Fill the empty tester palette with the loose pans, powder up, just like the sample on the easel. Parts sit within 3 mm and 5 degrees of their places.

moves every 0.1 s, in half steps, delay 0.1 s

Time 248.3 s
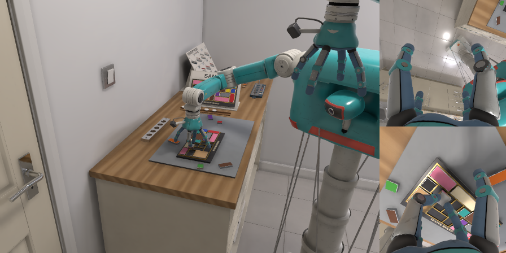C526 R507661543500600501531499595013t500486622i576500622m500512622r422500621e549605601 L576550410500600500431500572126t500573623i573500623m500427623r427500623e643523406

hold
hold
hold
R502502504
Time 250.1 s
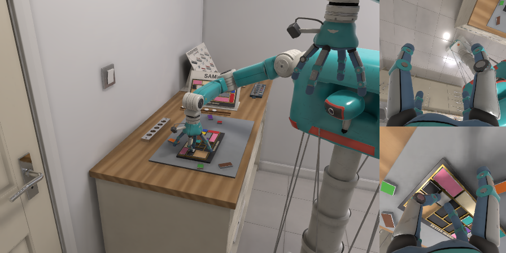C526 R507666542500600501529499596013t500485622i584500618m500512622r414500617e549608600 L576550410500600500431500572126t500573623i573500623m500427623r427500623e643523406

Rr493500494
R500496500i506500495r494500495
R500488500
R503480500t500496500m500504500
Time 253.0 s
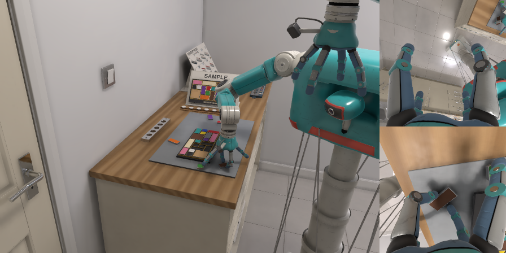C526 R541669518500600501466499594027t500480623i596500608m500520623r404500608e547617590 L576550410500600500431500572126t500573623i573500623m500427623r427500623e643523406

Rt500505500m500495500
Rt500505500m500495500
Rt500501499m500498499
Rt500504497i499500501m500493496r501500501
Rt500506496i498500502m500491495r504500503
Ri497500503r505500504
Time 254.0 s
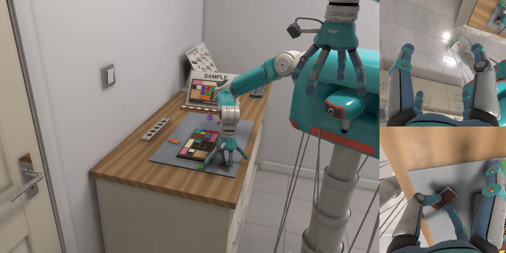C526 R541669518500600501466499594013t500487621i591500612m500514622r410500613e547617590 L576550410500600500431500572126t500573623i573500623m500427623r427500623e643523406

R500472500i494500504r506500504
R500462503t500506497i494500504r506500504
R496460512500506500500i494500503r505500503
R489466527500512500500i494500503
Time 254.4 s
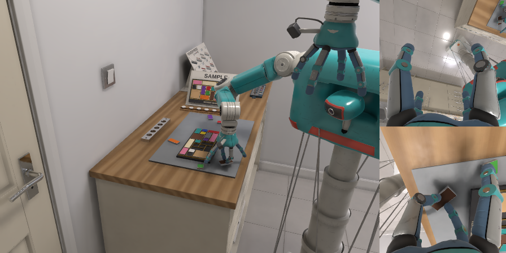C526 R541664519500600501466499594013t500487622i585500617m500513622r416500618e546615590 L576550410500600500431500572126t500573623i573500623m500427623r427500623e643523406

R482480549500522500500i494500503e518474545
R473492570500530500500i495500503r502500501e532466563
R466496588500536500500e542456576
R462498597499542502500
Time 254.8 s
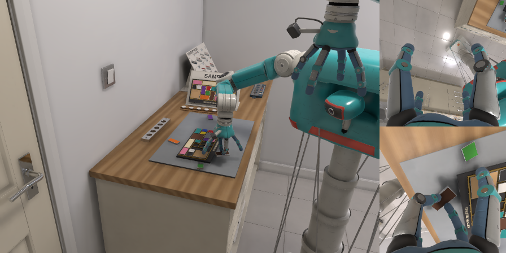C526 R537660528500600501481499598013t500487622i578500620m500513622r420500620e549608599 L576550410500600500431500572126t500573623i573500623m500427623r427500623e643523406

R459498600499544502500
R460498599500544500500
R466502585502538501500
R474506569502530501500
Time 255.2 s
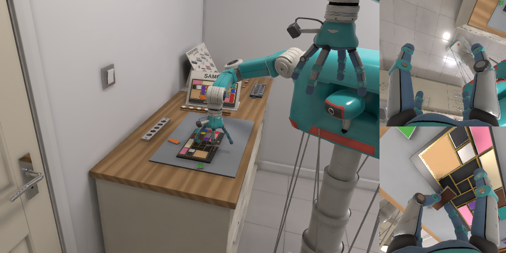C526 R529660549500600500512500599013t500487622i577500622m500513622r421500620e560598613 L576550410500600500431500572126t500573623i573500623m500427623r427500623e643523406

R482512545500518500500
R490514525500510500500
R497508510
R502502504502502501500
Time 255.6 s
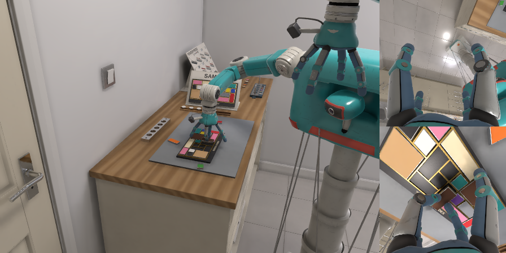C526 R525662559500600500527500596013t500487622i576500622m500513622r421500621e565597618 L576550410500600500431500572126t500573623i573500623m500427623r427500623e643523406

R502498501
hold
R500498500
R501504498
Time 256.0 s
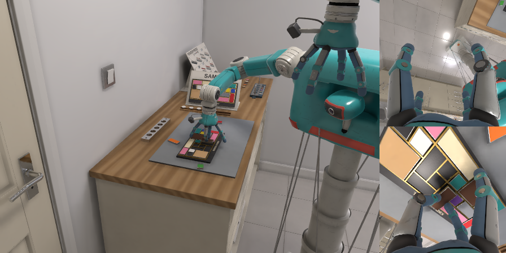C526 R524663560499600501528499596013t500487622i576500622m500513622r421500621e565597618 L576550410500600500431500572126t500573623i573500623m500427623r427500623e643523406

R501510498500502500500
R503510500
R502508501
R500506500
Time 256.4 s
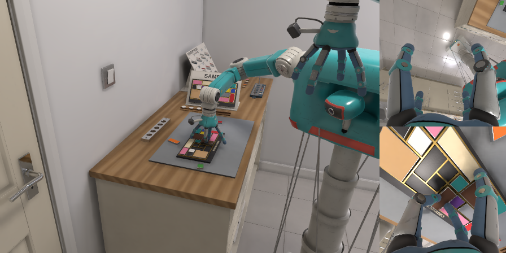C526 R525665559500600501529499596013t500487622i576500622m500513622r421500621e565598617 L576550410500600500431500572126t500573623i573500623m500427623r427500623e643523406

R500504500
hold
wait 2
Rt500505498i501500499m500493497
Rt500501499i509500495m500498499r493500495
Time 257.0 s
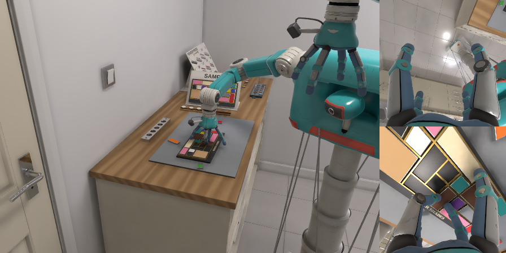C526 R525666559499600501529499596013t500487622i576500622m500513622r421500621e566599617 L576550410500600500431500572126t500573623i573500623m500427623r427500623e643523406

Rt500497501i512500493m500503501r489500493
Rt500495501i515500491m500505501r489500493
Ri513500491r489500492
Rr492500494
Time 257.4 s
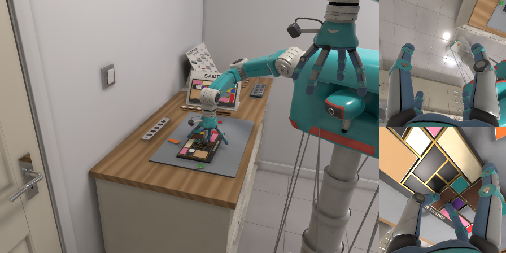C526 R525666559499600501529499596019t500483623i590500614m500516622r410500614e566599617 L576550410500600500431500572126t500573623i573500623m500427623r427500623e643523406

R500492500e503506500
R502484501
R504476508t500496500m500505501
R507470521r499500499
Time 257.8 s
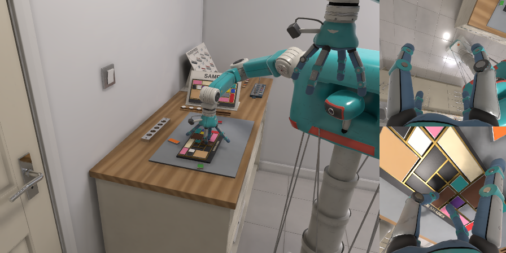C526 R525664559499600501529499596023t500482623i595500610m500518623r405500609e566599617 L576550410500600500431500572126t500573623i573500623m500427623r427500623e643523406

R513476538498498499500
R519486560500496500500
R524496580500496500500
R528498594500496500500
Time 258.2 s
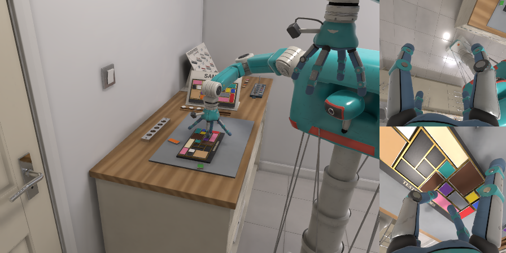C526 R528661569500600501527499596031t500478623i595500610m500522624r405500610e572594622 L576550410500600500431500572126t500573623i573500623m500427623r427500623e643523406

R530498600500496500500e585478531
R532498604500494500500e598506521
R531498603500494500500e603536508
R532500604503494500500e599548497
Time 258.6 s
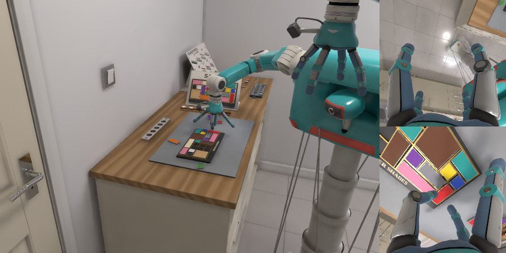C526 R534661590500600500524500597031t500478623i595500610m500522624r405500610e591591629 L576550410500600500431500572126t500573623i573500623m500427623r427500623e643523406

R532500602503494500500e587550487
R532500602e575550480
R529502592500496500500e559544477
R526506577500494500500e539530483
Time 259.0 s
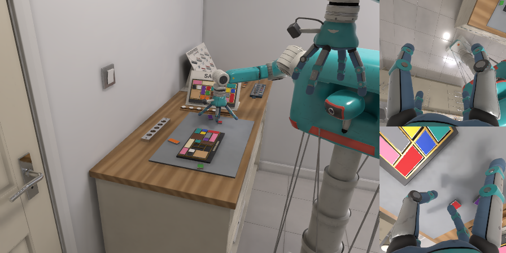C526 R540661612499600501521500598031t500478623i595500610m500522624r405500610e610601626 L576550410500600500431500572126t500573623i573500623m500427623r427500623e643523406

R518510555e524524486
R511512534e513524487
R505512517e505516491
Re501508496
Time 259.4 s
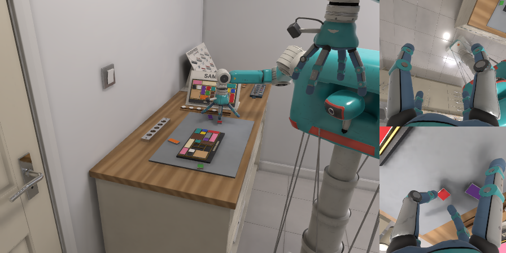C526 R544663622500600500518500598031t500478623i595500610m500522624r405500610e617607623 L576550410500600500431500572126t500573623i573500623m500427623r427500623e643523406

R502500501
hold
hold
R500510500
R500522500
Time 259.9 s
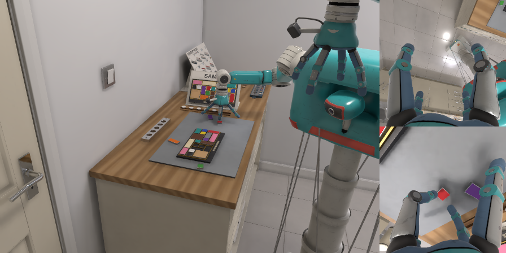C526 R544664623499600501518499598031t500478623i595500610m500522624r405500610e617608622 L576550410500600500431500572126t500573623i573500623m500427623r427500623e643523406

R500524500
R500516500
R502508501
R502504501
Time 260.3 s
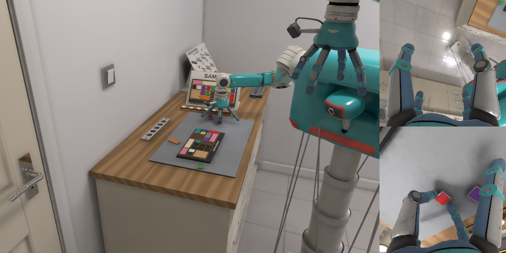C526 R544668623500600501518499598031t500478623i595500610m500522624r405500610e617610621 L576550410500600500431500572126t500573623i573500623m500427623r427500623e643523406

hold
hold
Rt500504500m500495500
Rt500505500m500494500
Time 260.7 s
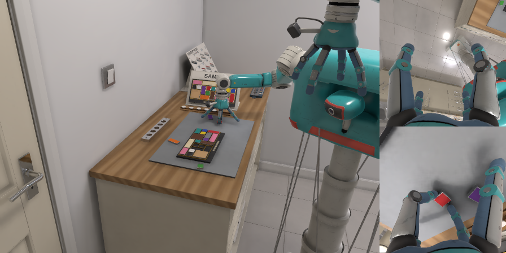C526 R544669623499600501518499598031t500478623i595500610m500522624r405500610e617610621 L576550410500600500431500572126t500573623i573500623m500427623r427500623e643523406

Rt500505500m500494499
Rt500505500m500494499
Rt500505500m500494500
R500498500t500502499m500496499r499500499
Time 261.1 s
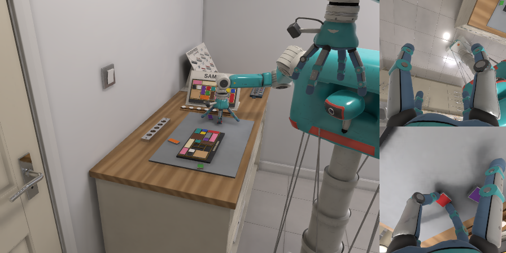C526 R544669623499600501518499598020t500483624i595500610m500517624r405500610e617610621 L576550410500600500431500572126t500573623i573500623m500427623r427500623e643523406

Rt500505497i499500501m500491495r501500501
Ri497500502r503500502
Rt500506498i496500503m500491496r504500503
Rt500506498i495500504m500491496r504500503
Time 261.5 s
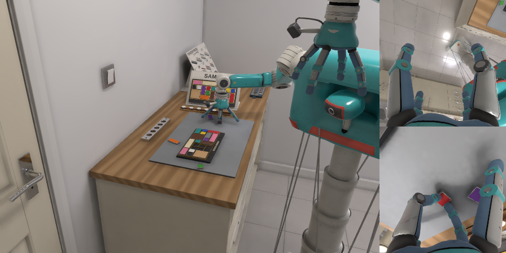C526 R544669623499600501518499598013t500486622i593500611m500513622r407500612e617610621 L576550410500600500431500572126t500573623i573500623m500427623r427500623e643523406

R500498500t500507497i495500504m500490495r505500504
R500494500i495500504m500489495r505500504
R500486500i494500504r506500504
R502472501
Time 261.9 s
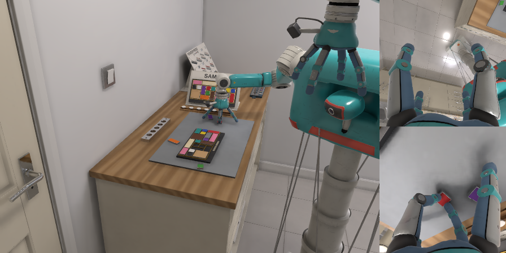C526 R544668623499600501518499598013t500487622i588500616m500513622r413500616e617610621 L576550410500600500431500572126t500573623i573500623m500427623r427500623e643523406

R500462500i496500502r504500503
R496462489i496500502r505500503e493492505
R489468476i495500503r503500502e486500502
R478480457500502500500i495500503r501500500e473510499
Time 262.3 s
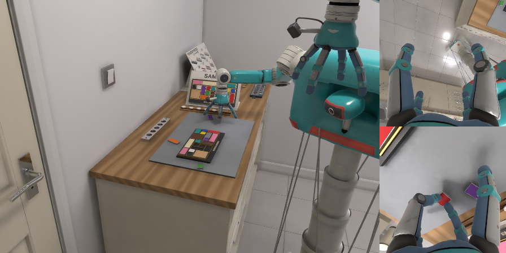C526 R543661621499600501518499598012t500487622i582500619m500513623r418500619e616607622 L576550410500600500431500572126t500573623i573500623m500427623r427500623e643523406

R470492438
R464498420498504499500i498500501r501500500
R459498414r503500501
R457498410500504500500r504500502e435530482
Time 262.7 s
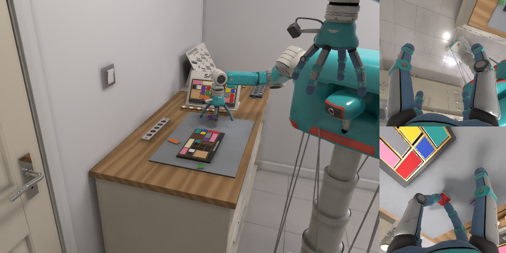C526 R536660607500600500520500598012t500487622i578500621m500513623r419500619e609610622 L576550410500600500431500572126t500573623i573500623m500427623r427500623e643523406

R456498407500504500500r504500502e427518486
R456498407500504500500e421498494
R456496407500504500500e416482497
R458496408499504502500e416492484
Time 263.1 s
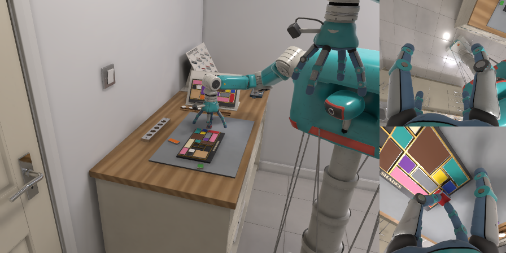C526 R527660587500600501523499597012t500487622i578500621m500513623r423500621e594613620 L576550410500600500431500572126t500573623i573500623m500427623r427500623e643523406

R457498410499504502500e418508471
R458498408498504499500e414500467
R458496411498504499500e416496464
R464500423e433506460
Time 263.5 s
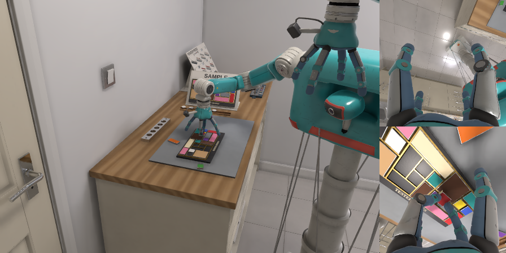C526 R518660568500600501526499597012t500487622i578500621m500513623r424500622e575612615 L576550410500600500431500572126t500573623i573500623m500427623r427500623e643523406

R473506438499502502500e453516460
R483510461e472516471
R492512478
R497508490
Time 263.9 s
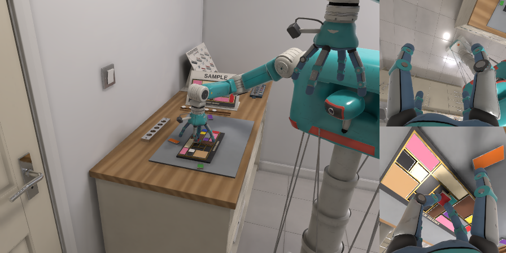C526 R512661557500600501527499596012t500487622i578500621m500513623r424500622e564614607 L576550410500600500431500572126t500573623i573500623m500427623r427500623e643523406

hold
hold
hold
R499502502500504500500
R499508502
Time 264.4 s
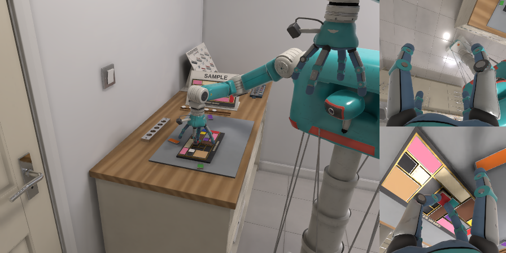C526 R512663555500600501527500596012t500487622i578500621m500513623r424500622e563615606 L576550410500600500431500572126t500573623i573500623m500427623r427500623e643523406

R499508502500502500500
R502506501500502500500
R502506501
R502504501
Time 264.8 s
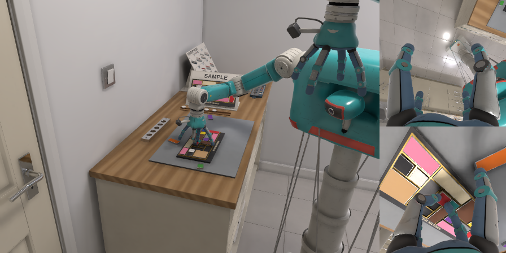C526 R511665556500600501530499595012t500487622i578500621m500513623r424500622e563616606 L576550410500600500431500572126t500573623i573500623m500427623r427500623e643523406

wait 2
Rr501500500
Rt500504498i505500497m500493496r496500498
Rt500499500i513500492m500500499r488500493
Rt500496500i513500492m500505500r484500491
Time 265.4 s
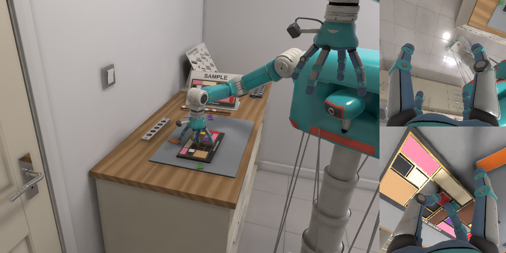C526 R511666556500600501530499595013t500487622i579500621m500513623r424500621e563616606 L576550410500600500431500572126t500573623i573500623m500427623r427500623e643523406

Rt500495501i511500492m500506501r486500491
Ri507500494r490500492
Ri503500497
R500490500
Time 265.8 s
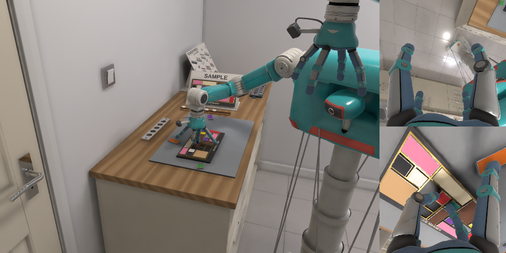C526 R511666556500600501530499595022t500482623i591500613m500517623r406500611e563616606 L576550410500600500431500572126t500573623i573500623m500427623r427500623e643523406

R499480502t500496500i504500497m500504500r497500497
R491474505500502500500m500504500
R479474511500508500500r497500497
R460482519500514500500i503500497
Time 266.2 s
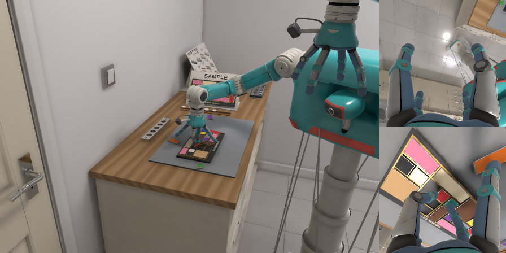C526 R511663556500600501530499595028t500479623i593500612m500520623r407500612e562615606 L576550410500600500431500572126t500573623i573500623m500427623r427500623e643523406

R445492528500518500500i503500497
R430498534500522500500
R423500536500526500500e467498474
R431502532500524500500
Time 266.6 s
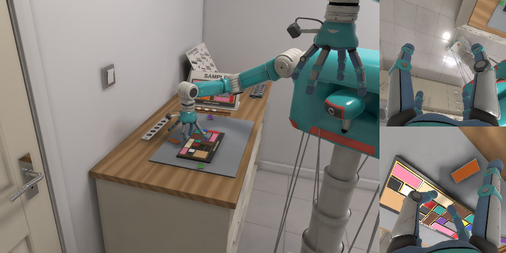C526 R499661561500600501543499590031t500478623i593500611m500522623r408500612e557613604 L576550410500600500431500572126t500573623i573500623m500427623r427500623e643523406

R446506526500518500500
R465512518502512501500
R481514511502508501500
R493510505
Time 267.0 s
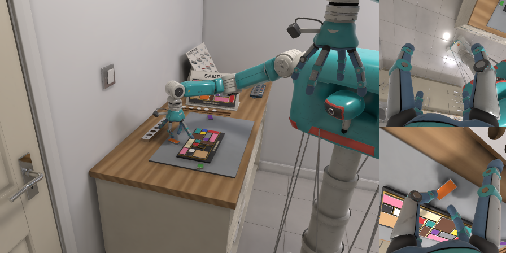C526 R487662567501600501555499584031t500478623i593500611m500522623r408500612e552612599 L576550410500600500431500572126t500573623i573500623m500427623r427500623e643523406

hold
hold
hold
R500510500
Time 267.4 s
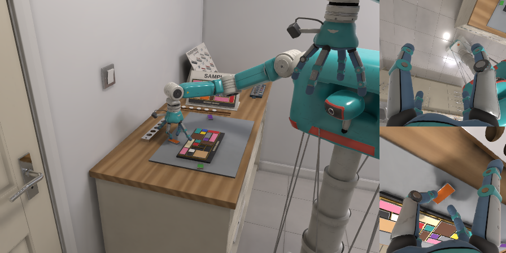C526 R486664568500600501556499583031t500478623i593500611m500522623r408500612e551613598 L576550410500600500431500572126t500573623i573500623m500427623r427500623e643523406

R500520500499502502500
R500520500
R502514501
R502508501
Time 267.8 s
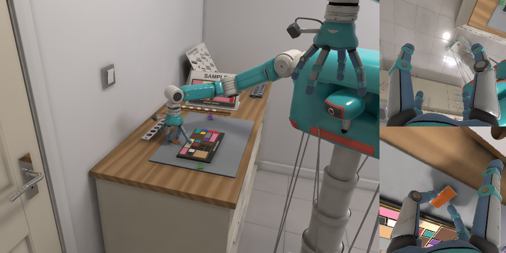C526 R486668568500600501557500582031t500478623i593500611m500522623r408500612e552614598 L576550410500600500431500572126t500573623i573500623m500427623r427500623e643523406

R500504500t500505500m500496500r496500496
Rt500506500m500495500
Rt500506500m500495500
R502498501t500506500m500495500
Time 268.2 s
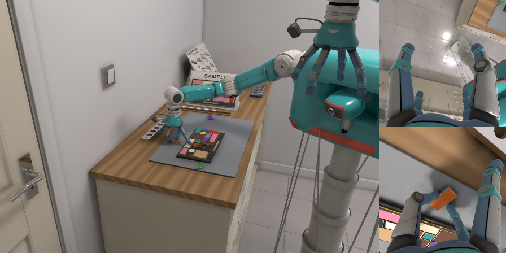C526 R486669568500600501557500582023t500482623i593500611m500519623r407500612e552614597 L576550410500600500431500572126t500573623i573500623m500427623r427500623e643523406

Rt500506500m500495500
Rt500503498i503500498m500496498
Rt500505496i501500499m500491495r498500498
Ri498500501m500491495r501500500
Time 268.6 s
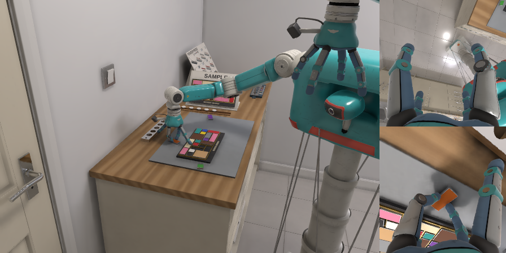C526 R486669568500600500557500582017t500486623i595500610m500516623r407500612e552614597 L576550410500600500431500572126t500573623i573500623m500427623r427500623e643523406

Rt500505498i496500504m500491497r502500501
Rt500506498i495500504m500491496r503500502
R500498500t500507497i495500504m500490495r503500503
R500494500i495500504r504500503
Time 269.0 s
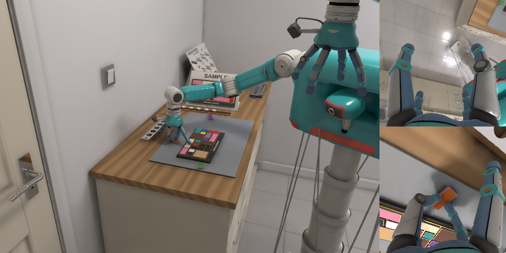C526 R486669568500600500557500582013t500487622i590500613m500514622r410500614e552614597 L576550410500600500431500572126t500573623i573500623m500427623r427500623e643523406

R499486502i494500504r504500503
R500472503
R502462501e499492504
R511460496500508500500i496500502m500490495r502500501
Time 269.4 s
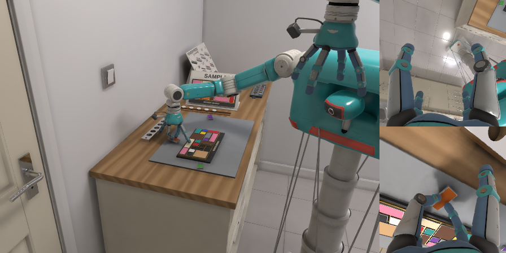C526 R486665568500600501557500582013t500487622i584500618m500514622r414500617e552613598 L576550410500600500431500572126t500573623i573500623m500427623r427500623e643523406

R521468489500520500500
R536480483500534500500i496500502
R550490476500546500500i496500502r503500502e524512514
R564496471500558500500i496500502r504500502e524500524
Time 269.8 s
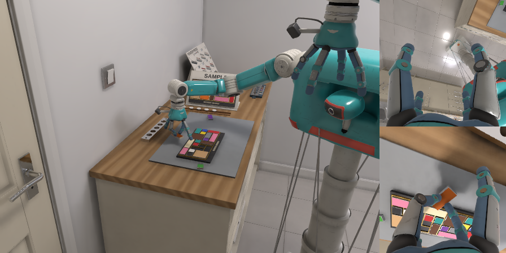C526 R491660565499600500571500570013t500487622i580500620m500514622r416500618e554614600 L576550410500600500431500572126t500573623i573500623m500427623r427500623e643523406

R571498465500566500500e526496525
R575498463500568500500e523494523
R577498461500570500500i498500501r503500501e520494520
R574498461500570500500e518498516
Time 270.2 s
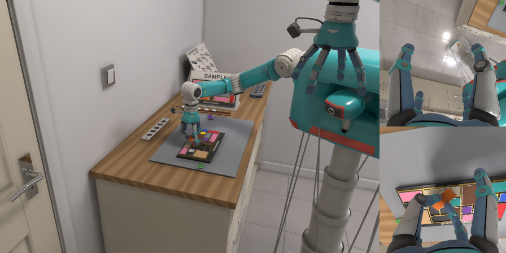C526 R507660557499600501595501530013t500487622i577500621m500514622r420500620e559613605 L576550410500600500431500572126t500573623i573500623m500427623r427500623e643523406

R573498463498568499500r504500502e514496511
R563502468498560499500e513506506
R551506474498548499500e510508500
R534512483500532500500e504502501
